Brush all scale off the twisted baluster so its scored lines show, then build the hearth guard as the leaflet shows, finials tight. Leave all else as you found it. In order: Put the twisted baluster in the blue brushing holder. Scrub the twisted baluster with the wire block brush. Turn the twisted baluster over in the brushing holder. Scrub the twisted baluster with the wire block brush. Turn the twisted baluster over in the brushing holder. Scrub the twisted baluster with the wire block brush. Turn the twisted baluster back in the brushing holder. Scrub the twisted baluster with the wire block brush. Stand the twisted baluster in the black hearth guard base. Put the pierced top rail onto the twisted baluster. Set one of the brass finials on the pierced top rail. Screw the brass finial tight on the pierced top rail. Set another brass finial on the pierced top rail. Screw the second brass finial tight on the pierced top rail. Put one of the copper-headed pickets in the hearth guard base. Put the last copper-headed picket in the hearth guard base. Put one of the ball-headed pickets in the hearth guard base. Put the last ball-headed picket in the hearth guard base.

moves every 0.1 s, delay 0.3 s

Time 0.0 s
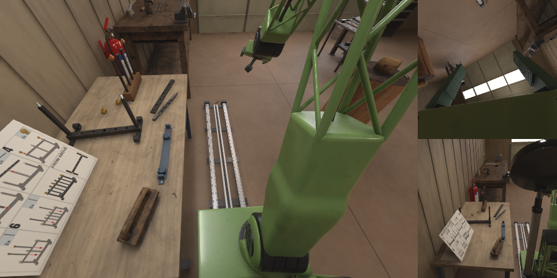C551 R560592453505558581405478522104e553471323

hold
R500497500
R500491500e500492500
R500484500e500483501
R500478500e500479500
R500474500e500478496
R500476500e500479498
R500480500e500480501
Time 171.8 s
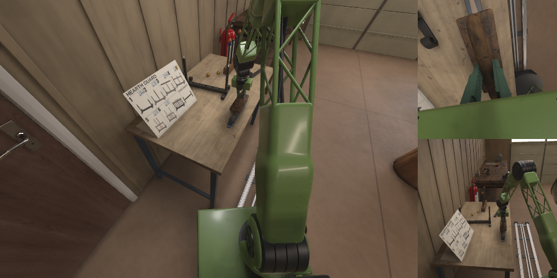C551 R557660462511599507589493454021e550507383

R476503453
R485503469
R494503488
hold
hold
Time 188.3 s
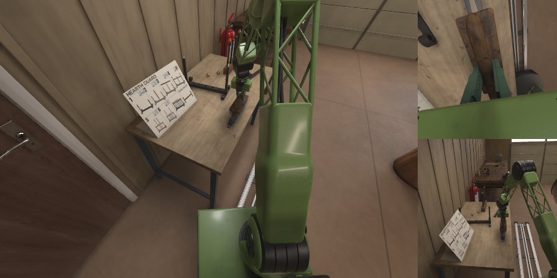C551 R555661459511599507589494454021e549507383

R525505547
R523505542
R504505507
R485505469
R475505451
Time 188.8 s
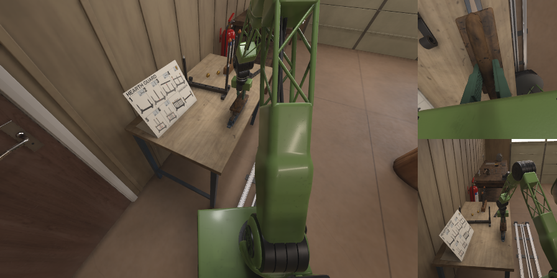C551 R557661462511599507589493454021e550508384

R478505456
R495505490
R515505527
R525505546
R523505542
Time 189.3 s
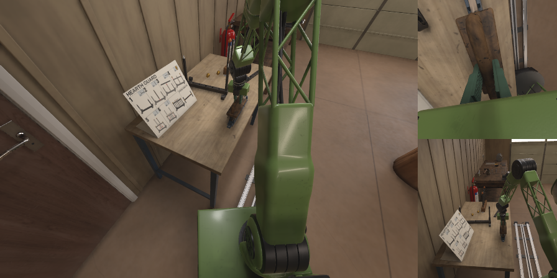C551 R550661449511599508589493454021e546503379

R504505508
R485505470
R475505451
R477505455
R495505490
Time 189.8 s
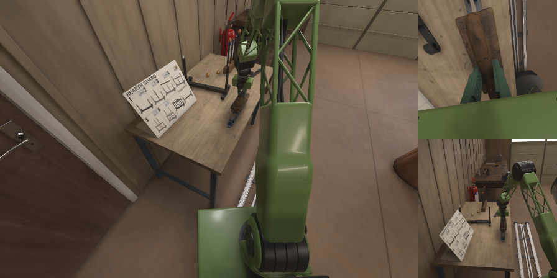C551 R557661461511599507589494454021e551509385

R515505528
R525505547
R523505542
R504505507
R485504469
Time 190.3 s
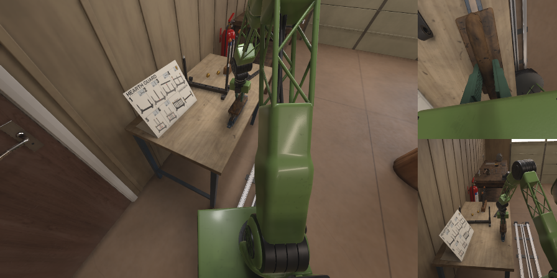C551 R553661454511599507589493454021e548505381

R475505451
R477504456
R495504490
R515504528
R525504546
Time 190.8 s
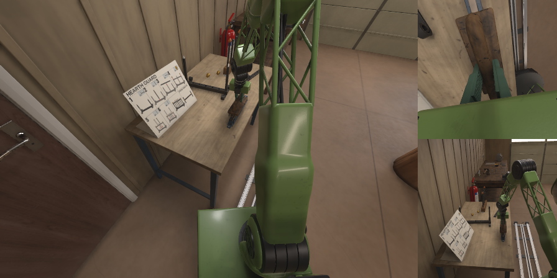C551 R551661451511599508589494454021e548505381

R523504541
R504504507
R485504470
R475504451
R477504456
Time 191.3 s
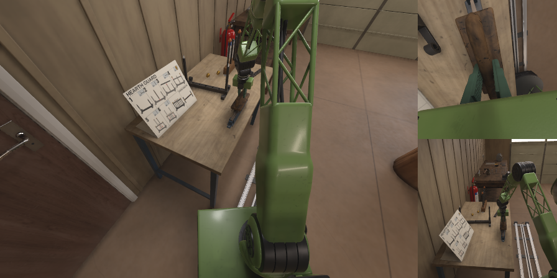C551 R558661464511599507589493454021e551509386

R495504490
R515504528
R525504546
R523504542
R504504507
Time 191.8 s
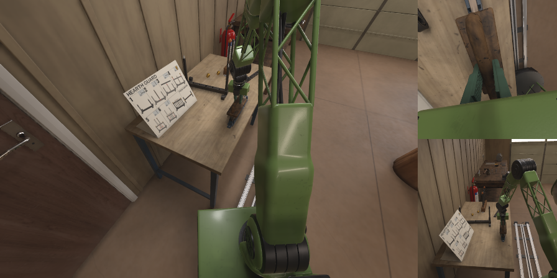C551 R552661452511599507589493454021e547504380

R484504469
R475504451
R478504456
R496504490
R515504528
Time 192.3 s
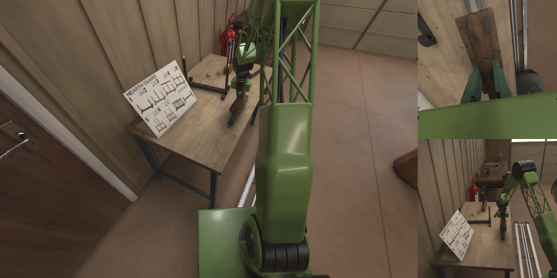C551 R554661456511599507589494454021e550507383

R525504547
R522504542
R504504507
R485504469
R475504451
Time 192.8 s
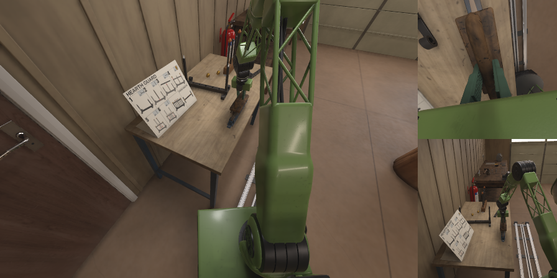C551 R557661462511599507589493454021e550508384

R477504456
R495504490
R515504528
R525504546
R523504541
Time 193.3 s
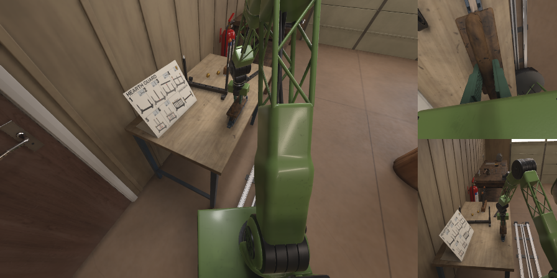C551 R550661449511599508589493454021e546503379

R504504507
R484504470
R475504451
R478504456
R495504490
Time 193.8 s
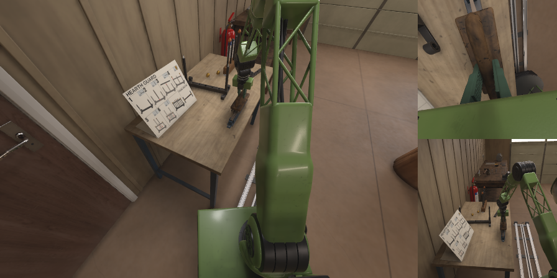C551 R558661463511599507589494454021e551509385

R515504528
R525504546
R523504542
R504504507
R485504469
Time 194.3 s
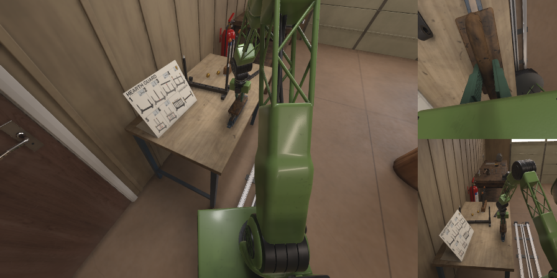C551 R553661454511599507589493454021e548505381

R475504451
R477504456
R495504490
R513504524
R514504526
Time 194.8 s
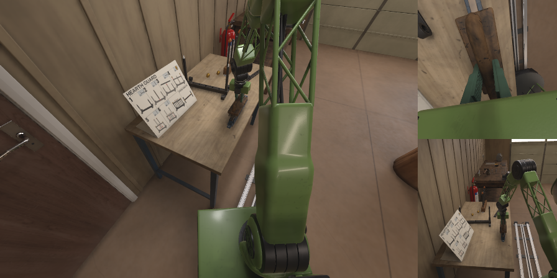C551 R551661451511599508589494454021e548505381

hold
hold
hold
R500489488500501500500
R500475474500502500500
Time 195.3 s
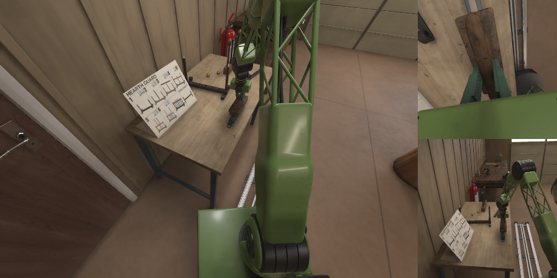C551 R554661456511599507589493454021e549506382

R498468459500504500500
R493475450500505500500
R484485449500506500500
R473492453499506500500
R462501458499506500500
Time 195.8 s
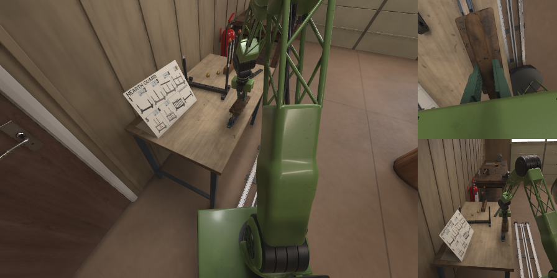C551 R554652443511599507586493450021e549498372

R455506461500506500500
R452509462499505500500
R451509462499505501500
R451509462500506501500
R453511464500506500500
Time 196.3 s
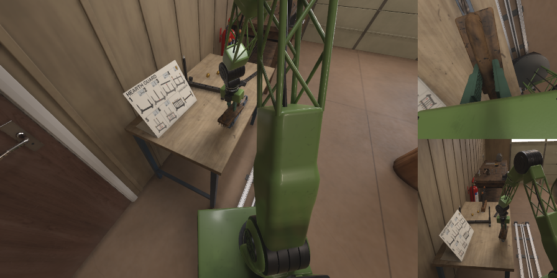C551 R535651419512599506580493441021e538489359

R465523474499505500500
R480536485499505500500
R492539493
R497532497500501500500
R500518499
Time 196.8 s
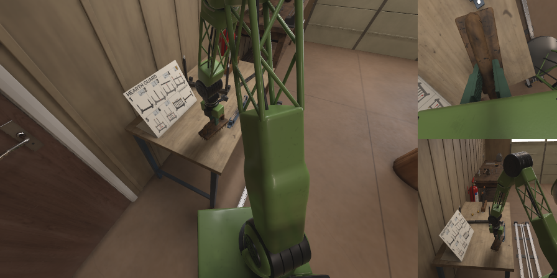C551 R512661402513599504574493433021e520490356

R500507500
hold
R500501500
hold
hold
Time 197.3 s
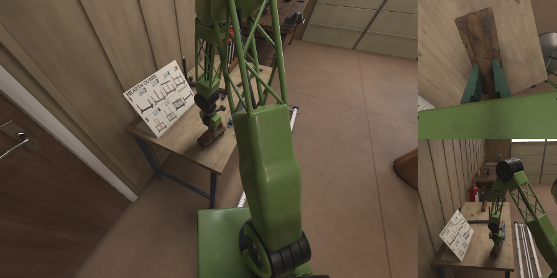C551 R511672400513599504572493431021e514499367

R500499500
hold
hold
hold
R500500500500500500519
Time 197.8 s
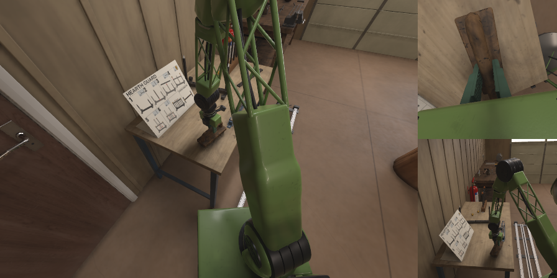C551 R511672400513599504572493431021e514499367

hold
hold
hold
hold
hold
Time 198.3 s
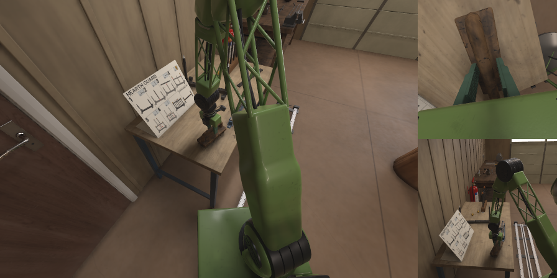C551 R511672400513599504572493431036e514499367

R498484500
R498470500499500501492
R504475503497499503500
R511489509495497505500
R513494511494497506500
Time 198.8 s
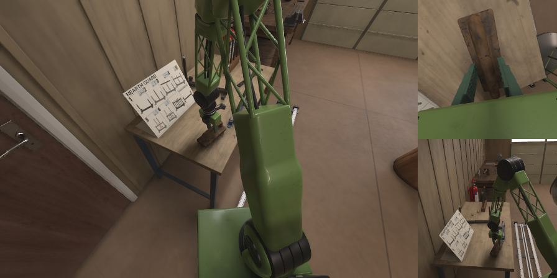C551 R510668400513599504572493431040e515497365

R514493509494497506500
R514495510494496506500
R518495513492496508500
R521494516491495510500
R523494517491495511500
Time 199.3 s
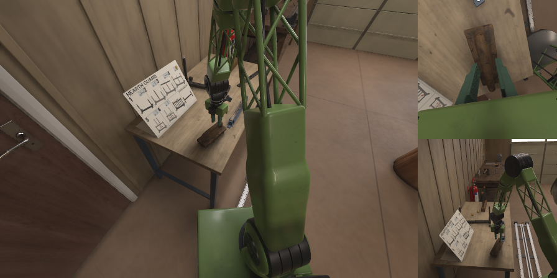C551 R516661405503600494576494436032e525493362

R527492519490494513500
R533491524488493516500
R537490528487492518500
R539488529487492520500
R539489530487492521500
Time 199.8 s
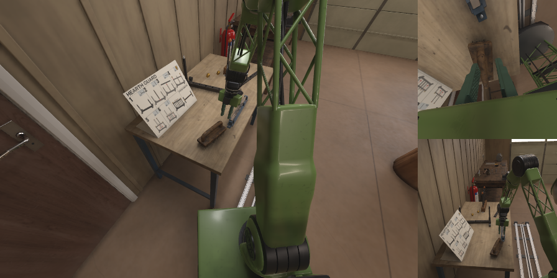C551 R528657413486597478582499443032e542496370

R537493531487492522500
R530502534489494518500
R523514537493497511500
R514525538
R508534540499499501500
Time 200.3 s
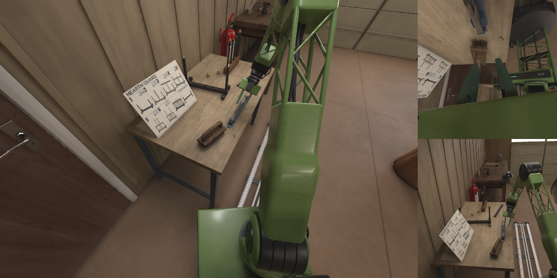C551 R550652432455575451586522455032e567513388

R502539537
R497539527
R495530516
R497515507
R499504501
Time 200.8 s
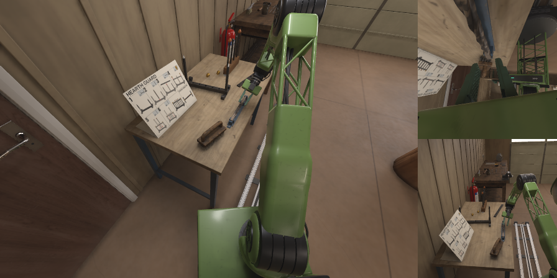C551 R556667452451569446586526456032e574537407

hold
R500501500
hold
R500501500
R496508498
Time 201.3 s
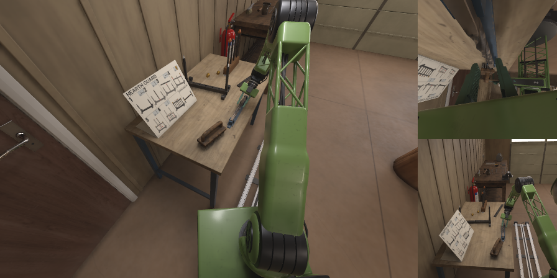C551 R555673455451569447586526456032e574544411

R492517495
R491521494
R492520495
R494514497
R497507499
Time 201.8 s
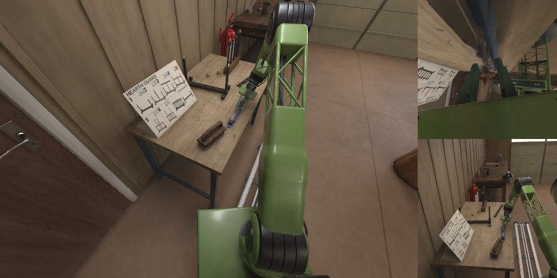C551 R553677454451569447586526456032e573546413

hold
R500500500500500500468
hold
hold
hold
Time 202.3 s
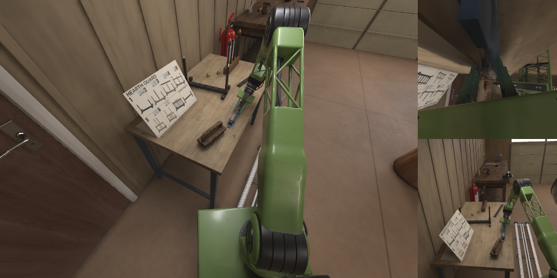C551 R551683453451569447586526456032e572549415

hold
hold
hold
hold
R500481501504501499500
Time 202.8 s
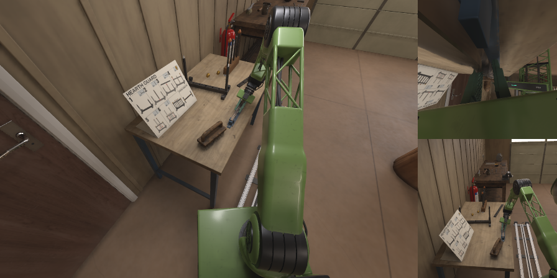C551 R551683452451569447586526456020e572549415

R499464503509503498500
R495460506517506496500
R492468512524508494500
R485471516527507492500
R476476520528506490500
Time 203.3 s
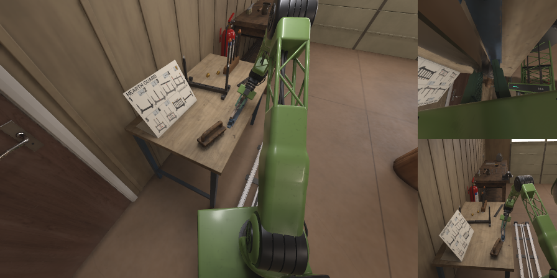C551 R550675453451573452585528456020e571541410

R468481523529505488500
R466480523528504487500
R466479523527503486500
R466480524526503485500
R466478523525503484500
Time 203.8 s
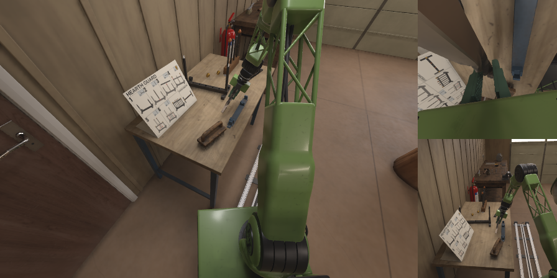C551 R538661464465593506586535462020e559514390

R468478521523503485500
R475482516519503487500
R481486512514503489500
R482487511512502490500
R482488510512502490500
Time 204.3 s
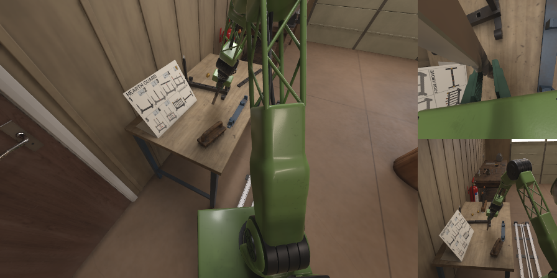C551 R522651475490588547592526471020e537503377

R487491508509502493500
hold
hold
hold
hold
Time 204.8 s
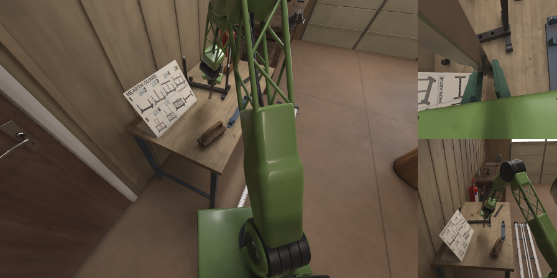C551 R513645481507575565595515472020e524503375

B503498502
B512493505
R500499500 B523486510
B533480514
B540475518
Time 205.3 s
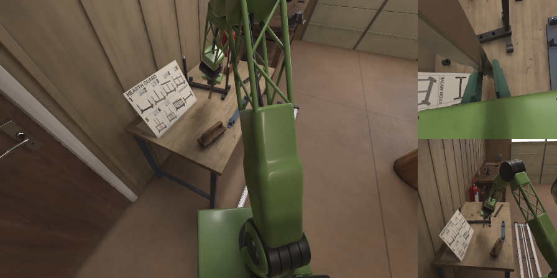C551 R512645481508575566595515472020e524503375

B546471521
B550468523
B551465524
B551464524
B548465523
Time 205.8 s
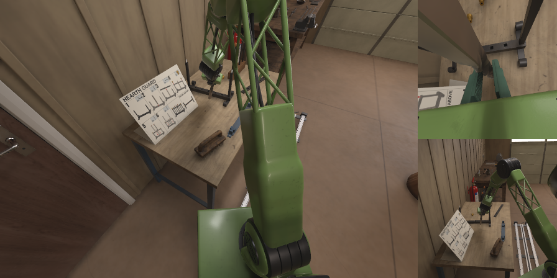C551 R512645481508575566595515472020e523503372

B542467521
B536471518
B528478515
B519484510
B510491505
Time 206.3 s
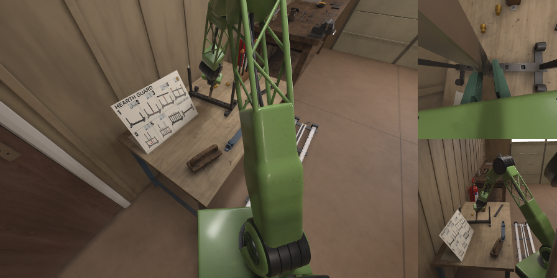C551 R512645481508575566595515472020e523503373

hold
hold
hold
hold
hold
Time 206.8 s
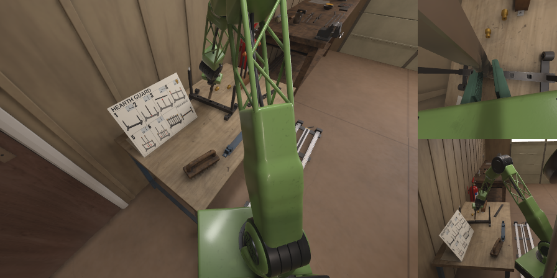C551 R512645481508575566595515472020e524503375

hold
R502508501
R504517502
R503513502
hold
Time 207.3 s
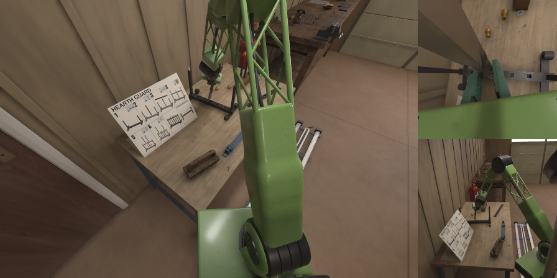C551 R512645481508575566595515472020e524503375

hold
hold
R501501500500502500500
R502503500501503499500
R501504500
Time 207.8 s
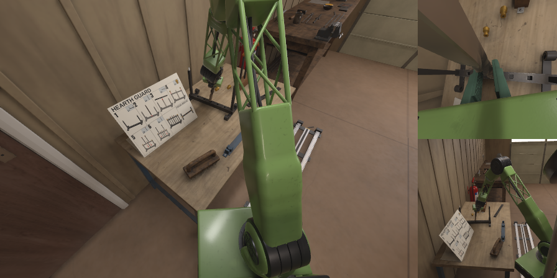C551 R513650482508575566595515472020e524506378

R500503499
R500501499
R501501500
R502500500
R502499500
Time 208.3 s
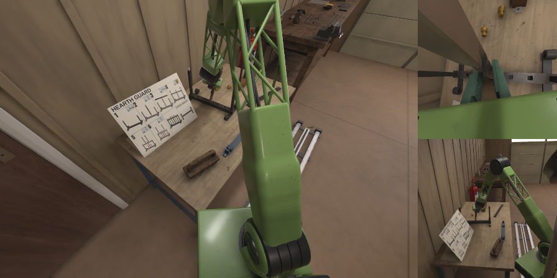C551 R514652482510574566594515469020e523507380

R500498500500500498500
R497498499501500495500
R494499498502500493500
R493500498502500492500
R492500498502500492500
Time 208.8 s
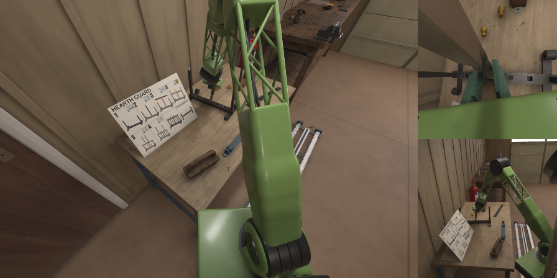C551 R514652482511574566594513469020e523508380

R492500497502500492500
R495501498501500495500
R498502499
hold
hold
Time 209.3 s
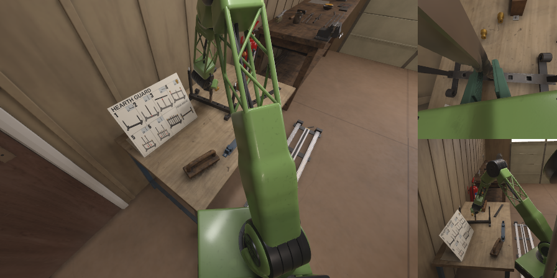C551 R510653481522570569595500470020e515510380

hold
R500504499
R500509499
R499510500
R500506499
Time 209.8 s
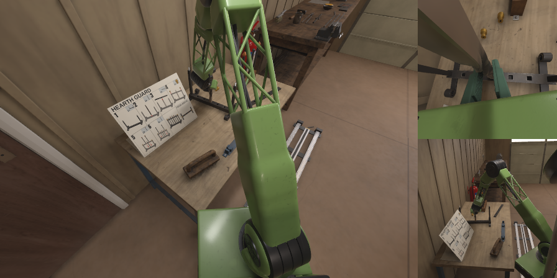C551 R510654481522569569595500470020e514511381

R500502499
hold
hold
R500501500500500500517
hold
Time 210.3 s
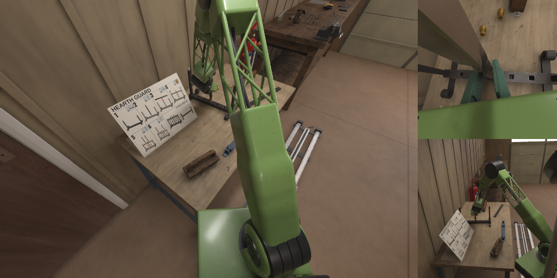C551 R510657481522569569595500470020e513513383

hold
hold
hold
hold
hold
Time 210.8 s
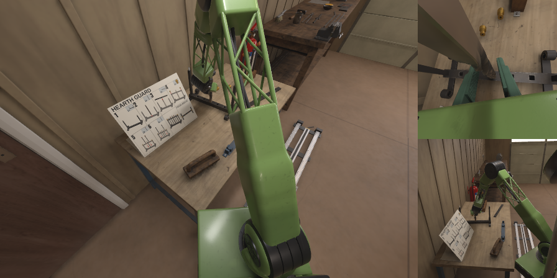C551 R510658481522569569595500470037e513513383

hold
R495493484
R490486469
R489475468501500502500
R491469477501499505500
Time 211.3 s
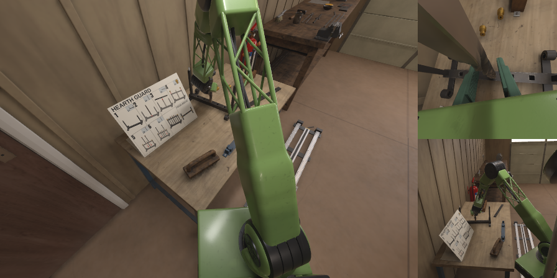C551 R510658480522569569595500469037e513513383

R494455488502498509500
R496444497503498512500
R497440501503497513500
R497441501503497512500
R501446502503497511500
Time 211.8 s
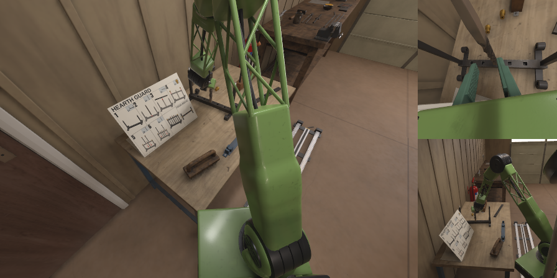C551 R505639468514569571595510472037e515499368

R505455504502497511500
R515471507498499509500
R525487509495501507500
R535505512492503506500
R543518514491505505500
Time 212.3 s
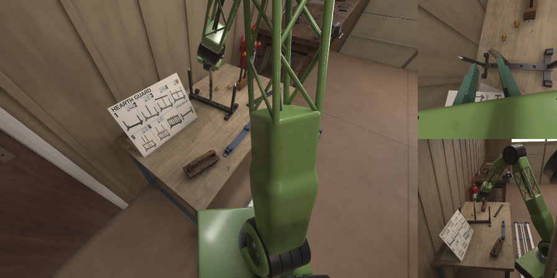C551 R506610469495567574592532477037e528483348

R547527516490505505500
R549529516489505504500
R550530515489505504500
R550531515490506504500
R551530515490507503500
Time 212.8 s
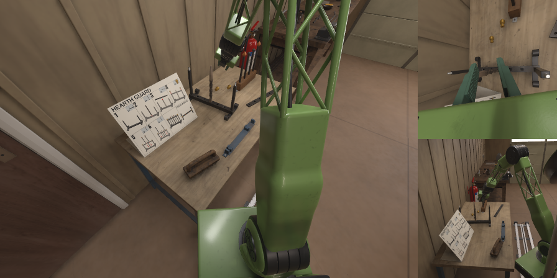C551 R528617477493578563586537464037e540486354

R551529515490507502500
R550530515490507501500
R550530515490507501500
R550530515490507501500
R551529515490507500500
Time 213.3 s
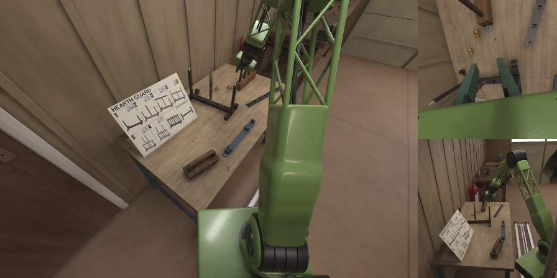C551 R556634485494588547578533448037e555496371

R551529516490507499500
R551528516491507499500
R550529515491507498500
R550529515492508497500
R545532513491508496500
